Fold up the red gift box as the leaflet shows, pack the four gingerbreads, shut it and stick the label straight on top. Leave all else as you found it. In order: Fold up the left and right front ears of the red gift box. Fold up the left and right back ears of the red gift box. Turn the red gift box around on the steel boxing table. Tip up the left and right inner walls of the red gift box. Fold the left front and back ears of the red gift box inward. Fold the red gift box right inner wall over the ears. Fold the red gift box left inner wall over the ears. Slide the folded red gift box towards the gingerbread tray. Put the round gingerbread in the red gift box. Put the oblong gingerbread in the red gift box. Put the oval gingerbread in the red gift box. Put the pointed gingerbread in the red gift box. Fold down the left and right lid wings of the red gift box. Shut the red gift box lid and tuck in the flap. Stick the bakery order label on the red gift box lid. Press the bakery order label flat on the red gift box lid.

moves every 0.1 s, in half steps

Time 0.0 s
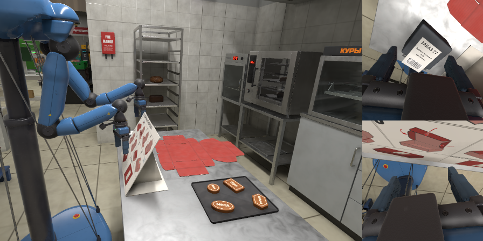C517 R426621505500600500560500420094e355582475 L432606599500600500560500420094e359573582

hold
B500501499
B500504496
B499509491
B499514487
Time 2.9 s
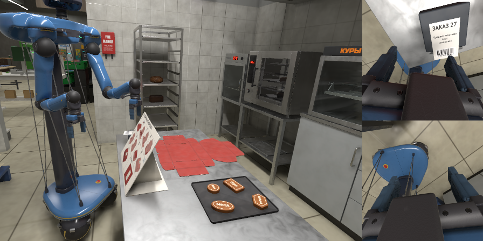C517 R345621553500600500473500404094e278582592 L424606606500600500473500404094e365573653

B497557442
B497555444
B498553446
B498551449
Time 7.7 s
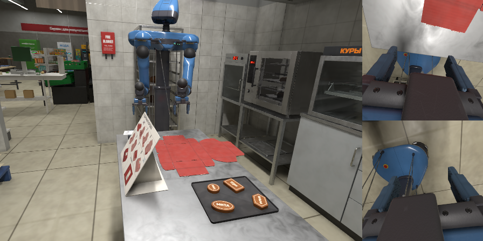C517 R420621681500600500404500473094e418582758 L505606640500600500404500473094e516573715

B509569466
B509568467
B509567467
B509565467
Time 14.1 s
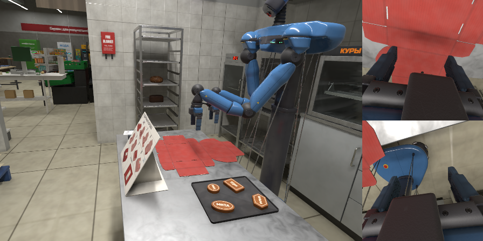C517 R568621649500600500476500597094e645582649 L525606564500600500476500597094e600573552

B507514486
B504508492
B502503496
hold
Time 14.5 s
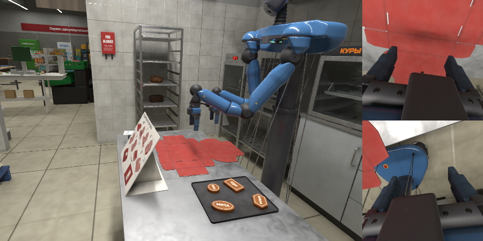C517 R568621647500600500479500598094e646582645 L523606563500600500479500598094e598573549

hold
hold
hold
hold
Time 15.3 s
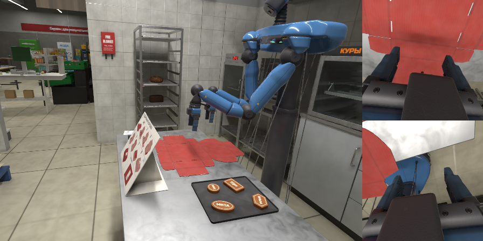C517 R555618642494600498479500598080e634585646 L520605557493600501478497598078e598573546

R408480459494498510500 L454490418503498496500
R408480459495498507493 L456490417504498498489
R411478460496500504500 L457490419504500503500
R412478461496500504492 L457488419503500505489
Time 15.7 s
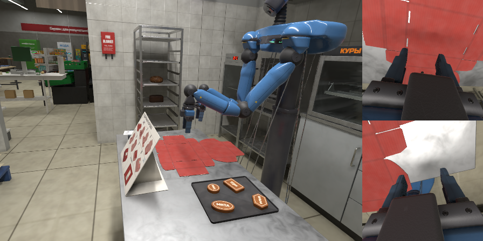C517 R535614632490599495478503597066e614585645 L510603538494600504477494597056e590568539

R411478460495498503500 L457488419501498506500
R409478461496498500493 L457490419503498505489
R409480461496500497500 L455490419504498507500
R411480460497500495493 L454490418504498507496
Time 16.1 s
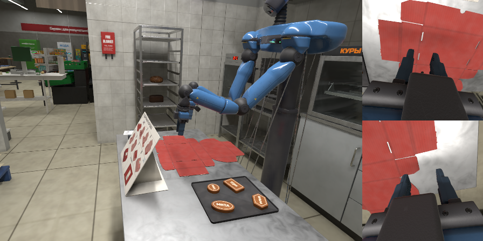C517 R514609623490599492477506597051e593581641 L500601520490599507476491597033e583561530

R412478461497498495500 L457490419
R412478461497498495493 L462488423
R412480461 L478492455499500503500
R412478461496500502493 L493496486
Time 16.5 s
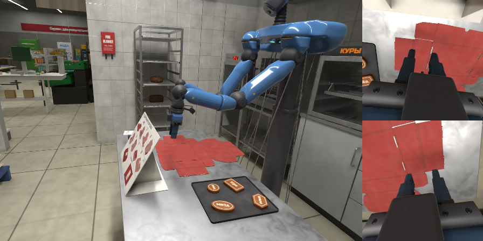C517 R494605614495599490476508597037e572571636 L492599505488599508476489597029e576552522

R412478461496500504500
R412478461496500504500
R409478461
R414480462
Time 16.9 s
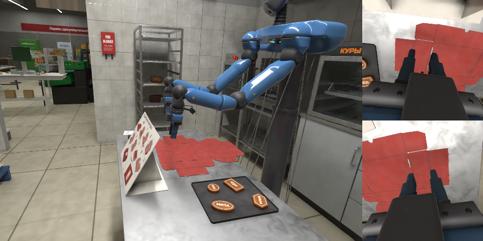C517 R474600605493599488476511597030e555555630 L492599505487599507476490597029e576552522

R449488478
R484496495
hold
hold
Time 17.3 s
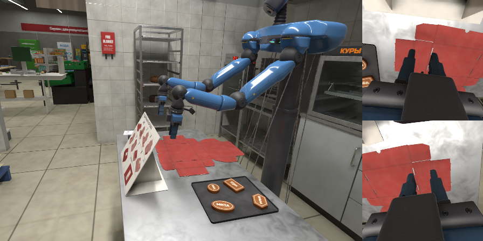C517 R468599602493599488476510597030e549548628 L492599505487599507476490597029e576552522

hold
hold
R499504498 L500504500
R499512498e500514500 L500512500e500512500
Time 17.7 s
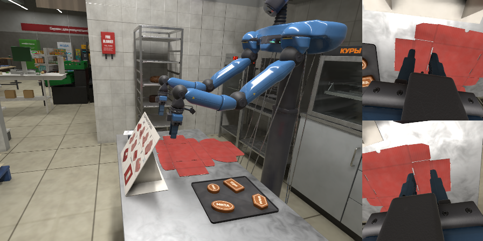C517 R468599602493599488476510597030e549548629 L492599505487599507476490597029e576552522

R500524500e500528500 L500524500e500526500
R501536502e501540502 L500536500e500538500
R501544502e501544502 L500544500e500542500
R500554500e503544501 L500554500e502544499
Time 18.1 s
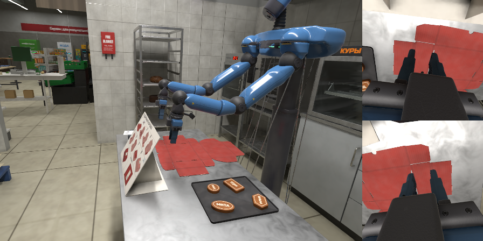C517 R468607602493599488476510597030e550556629 L492607505487599507476490597029e576560522

R500548500e500542500 L500548500e502542499
R500540500e500542500 L503540501e500542500
R500540500e500542500 L503540501e500542500
R502540499e500542500 L502542499e500540500
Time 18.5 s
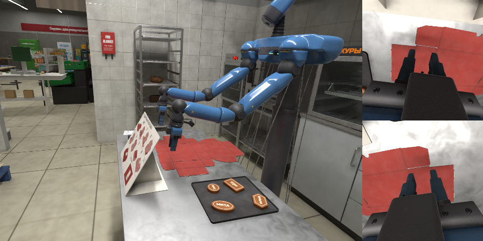C517 R468618602493599488476510597030e550565629 L492618505487599507476490597029e576569522

R502538499e500542500 L500540500e500540500
R500538500e500542500 L500538500e500540500
R500540500e500542500 L500540500e500540500
R500540500e500542500 L500538500e500540500
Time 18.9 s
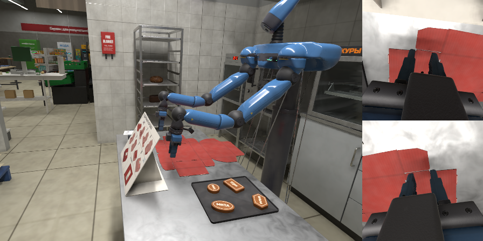C517 R468627602493599488476510597030e550575629 L492627505487599507476490597029e576578522

R500542500e500542500 L500540500e500540500
R500540500e500542500 L500540500e500540500
R501532502e500542500 L501534502e500540500
R501520502e500536500 L501522502e500534500
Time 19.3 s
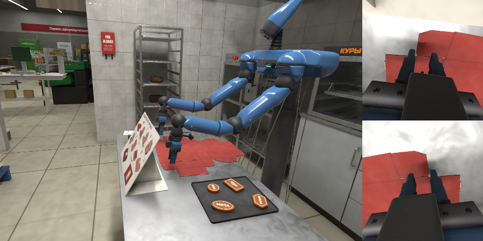C517 R468635602493599488476510597030e550584629 L492635505487599507476490597029e576588522

R500510500
L502500499
hold
hold
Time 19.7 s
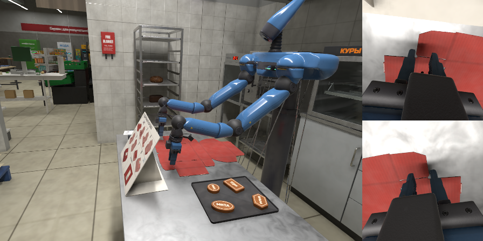C517 R468637602493599488476510597030e549586628 L492637505487599507476490597029e576590522

hold
R503528501 L498528501
R503554501500498500500 L498554501502498499500
R500552500 L500552500
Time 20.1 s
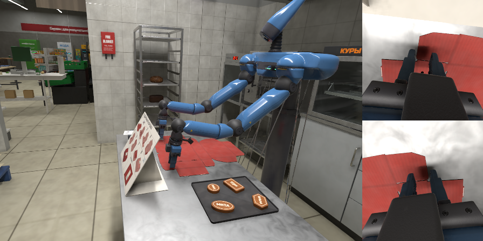C517 R468643602493599488476510596030e550586629 L492643505488599508476489596029e576590522

R498532501499500503500 L499532498
R500514500 L500516500
R503506501500500500500
hold
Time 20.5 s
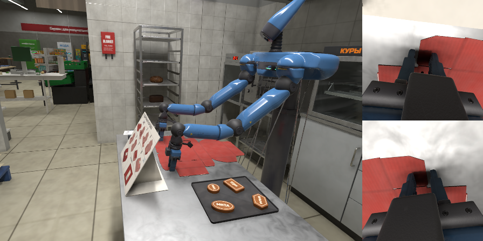C517 R468646602491599487475510596030e550587629 L492646505487599508475489596029e576590522

hold
R504504491 L499506507
R505502484 L496502515
R505502484 L496502518
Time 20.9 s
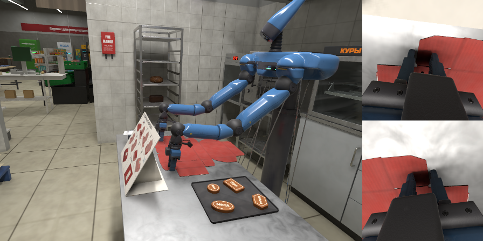C517 R468646601492599488475510596031e550587628 L492646506488599507475490596030e576590522

R504500489 L497500513
R503492492 L498492510
R502480490 L496480511
R504466487 L496468515
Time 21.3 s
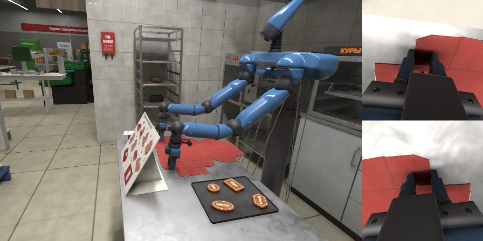C517 R468645600492599488476509597032e550587627 L491645507488599507475490596031e576590523

R506458481 L497460521
R507454470493500499500 L495452531505502502500
R509450460487500497500 L491450540511502504500
R513456449485500496507 L487456551517500503500
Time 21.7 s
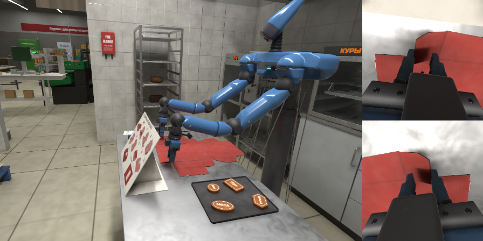C517 R469634596492599486476512596032e550586626 L490634511486599509476488596032e575589524

R513466442484500495500 L487466558519500502500
R515478437481498494500 L485480563520500504500
R516492434481500494500 L484492566518500504500
R516506434482500496500 L482506567517500503500
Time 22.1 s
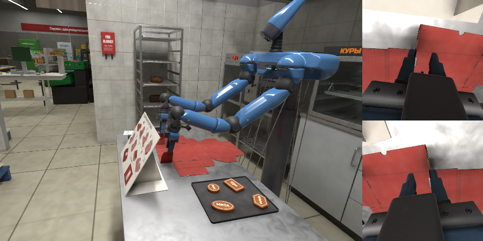C517 R472626584495597474476524594030e550584623 L487626523483597520476476594029e573587526

R516518434482500496500 L482518567519500502500
R514532439483500493500 L485532563520500504500
R513542445483500493500 L486544556518500504500
R511548450484500495500 L487550549517500503500
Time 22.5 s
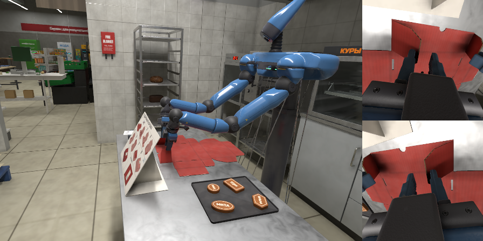C517 R476631571499593463477536590030e551585620 L484631537481593532477464590029e573588530

R510544457486500498500 L487544542513500504500
R510550470491500500500 L495548531508500503500
R508552480 L498550523
R504532489 L499532512
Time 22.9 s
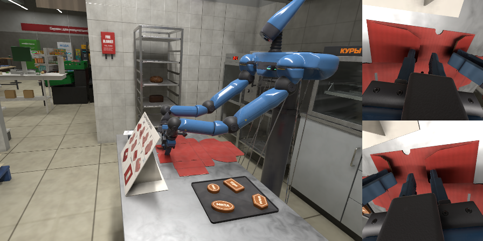C517 R478642564500590457477542588030e552585618 L482641544480590538478458588029e573588531

R500512496 L499512503
hold
hold
R500508496 L499508503
R500498496e502492499 L499498503e503492501
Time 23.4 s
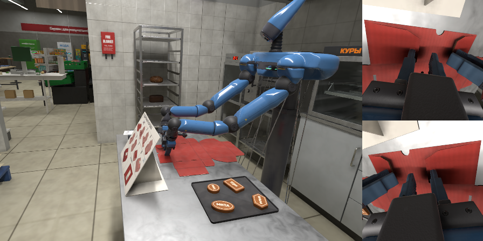C517 R478642564499590457477542588031e552584618 L482642544480590538478458588029e573588532

R501484497e502476499 L499484503e503478501
R501466497e500464500 L499466503e503464501
R502450499e501460502 L500452500e500460500
R503444501e500460500 L503444501e500460500
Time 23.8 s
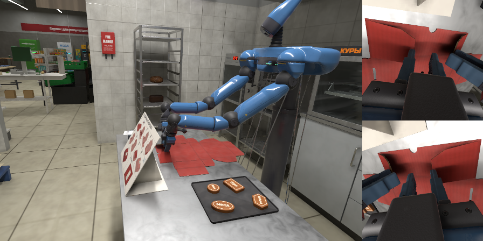C517 R478633563500590457477542588030e552578618 L482634544480590538478458588029e573581532

R501452502e500460500 L503450501e500460500
R500460500e500460500 L500460500e500460500
R500462500e500460500 L499462498e500460500
R500460500e500458500 L499460498e500460500
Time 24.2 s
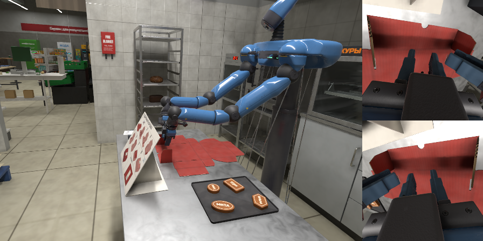C517 R478624563500590457477542588030e552569618 L482624544480590538478458588029e573573532

R501458502e498458501 L500460500e500460500
R501458502e500458500 L501460502e500460500
R500458500e500458500 L501456502e500460500
R500460500e500458500 L500458500e500460500
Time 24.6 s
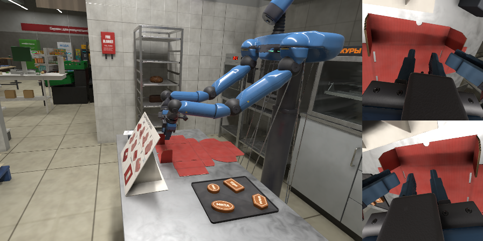C517 R478615563500590457477542588030e552560618 L482615544480590538478458588029e573563532

R500462500e500460500 L500462500e500460500
R502462499e500460500 L500462500e502462499
R502462499e500460500 L502462499e502462499
R500470500e500458500 L502470499e500460500
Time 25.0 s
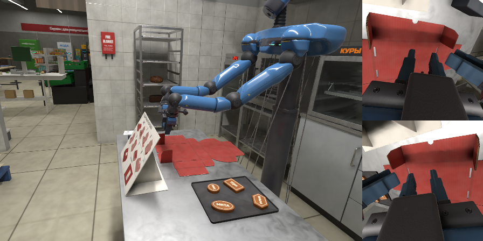C517 R478607563500590457477542588030e552551618 L482607544480590538478458588029e573555532

R501484502e498470501 L500484500e500472500
R501494502 L500494500
hold
hold
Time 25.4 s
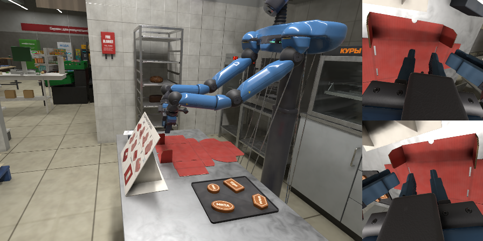C517 R478606563500590457477542588030e552547618 L482606544480590539478458588029e573551532

hold
hold
R526516530506500499500 L538516486495500498500
R550534560513500498500 L572534471488502495500
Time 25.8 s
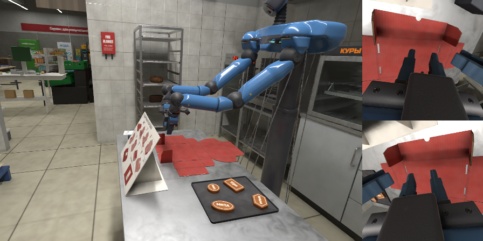C517 R481608568500592460478539589030e554550619 L487608542481591536477460589029e576554532

R562542570515500499500 L588542465487502493500
R562540570515498499500 L586540466487502493500
R560542571515498499500 L588544465487502491500
R558544572515498499500 L585544464487500491500
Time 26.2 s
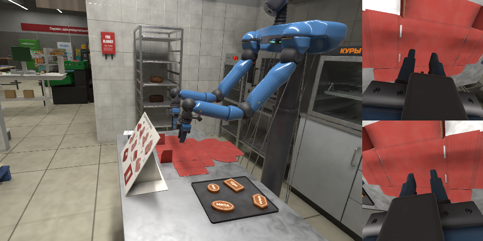C517 R494617583500595470477529593030e567566627 L506617534487595527476471593029e591568532

R558544572516498496500 L583544465487500491500
R559542569516500496500 L583542465487502491500
R559542569515500499500 L585542464487502493500
R560542571515498499500 L585542464487502493500
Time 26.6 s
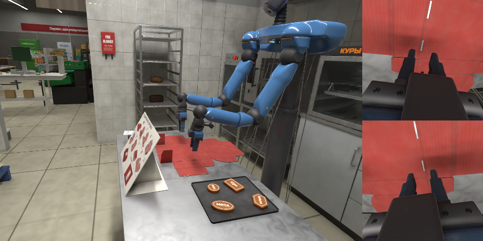C517 R507627599502598481477518595030e580575633 L525627527492598517476481595029e605577533

R560542571515498499500 L585542464487502491500
R556544568514500497500 L581542466487502491500
R550552560510500497500 L572552471
R540560549 L559562475
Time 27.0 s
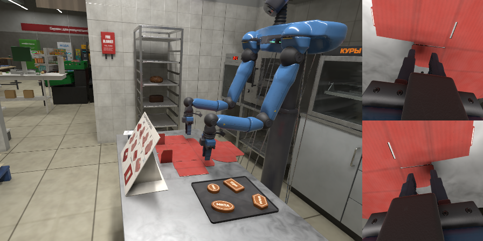C517 R519638613503599490476511597030e593581638 L542638520497599511476489597029e619582534

R523562529 L535562485
R507552510 L512552496
R501530502 L500530500
R497508499
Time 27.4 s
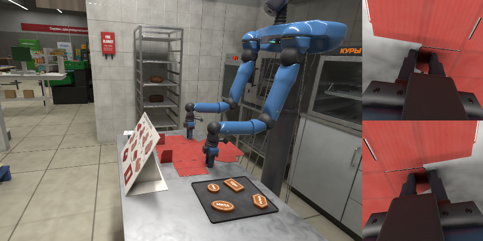C517 R521647616503599490476511597030e596582640 L545647518497599511476489597029e623583534

hold
hold
R500500491 L497500508
R504500485 L495500516
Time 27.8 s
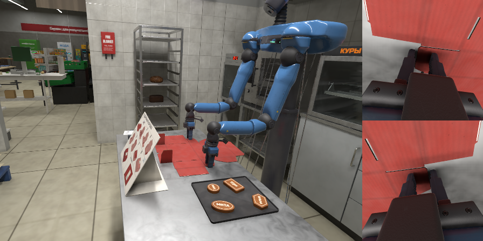C517 R521647615503599490476510597030e596582640 L545647519497599510476490597030e623583535

R504500485 L494500514500500500500
R502498490 L496498509
R503488492 L498488510
R502478490 L496478511
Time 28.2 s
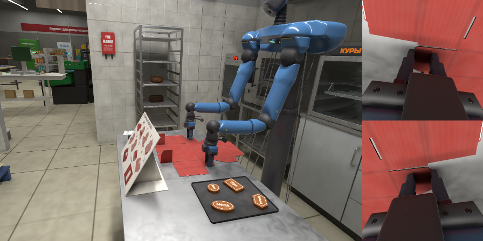C517 R521645614503600491476509597033e597582639 L544645520498600509476491597032e623583535

R504468485 L496468515
R505460479 L495460521
R507454470493500499507 L493454530508500503507
R509450460487500497500 L491450540513500503500
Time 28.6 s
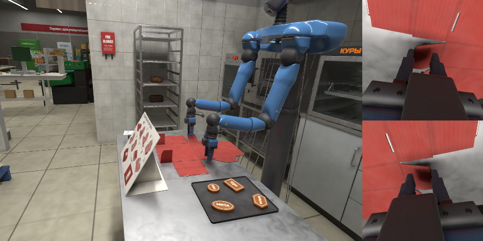C517 R522635610502599490477510597033e597582639 L543635524497599510476489596032e623583535

R511456450482498496500 L489456550515502504500
R514466444480498496500 L486466556518502504500
R515476437480498496500 L484478562521500505500
R516488434481500494500 L484488566520500504500
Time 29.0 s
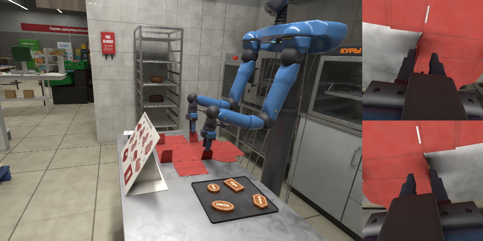C517 R525626599505598479477522595031e596582637 L541626535494598521476478595030e621583536

R516504434481500494500 L484502566520500504500
R514516435481500494500 L484516566520500504500
R514528439484500495500 L485528563520500504500
R513540445484500495500 L486540556517500503500
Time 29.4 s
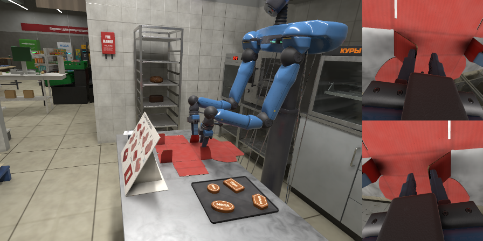C517 R528629586508594467478534591031e596582636 L537629549491594533477466591030e621583538

R511548450482500496500 L487548549515500504500
R509544455486500498500 L489546541515500504500
R509550469491500500500 L495550531
R507550479496500500500 L497550521
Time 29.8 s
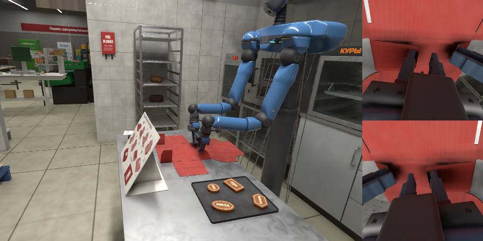C517 R530640577510591459478542588031e596582635 L535640557490591541478458588030e621583539

R504532491 L499532512501500502500
R501504497 L499504503
R501470497504500500500 L499464503
R501432497509500500505 L499420503
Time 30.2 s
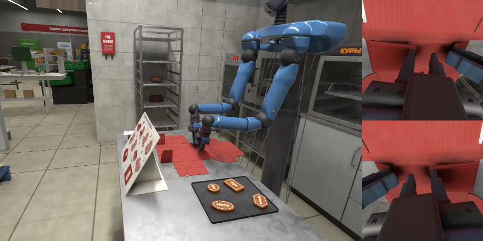C517 R530637576510592461478540589031e597582634 L535636558489591541478458588030e621583539

R499414503518500504500 L504398494497500499500
R499420512529500508509 L514400484493500499500
R495444536533500508500 L530426458489500496500
R493470562535500507505 L547456432487500496500
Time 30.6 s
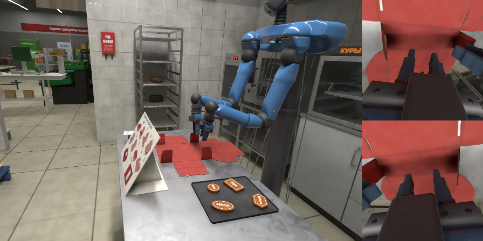C517 R530623582504598481477519595044e595581631 L539618551490593535477464590030e621583539

R488488575535500507500 L555478417484500495500
R487500578532500506500 L557490413482500496500
R490526565520500504500 L559496412480500501500
R495550547508500503500 L561498412479498506500
